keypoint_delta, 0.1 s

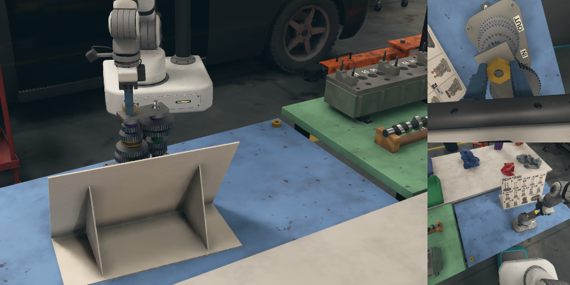R -211 672 1410, 0 100 0, -15 0 99, 30. Base. Camera 902, 1 48 88, 100 -2 0

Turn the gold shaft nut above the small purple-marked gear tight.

R500499500479500506521500493
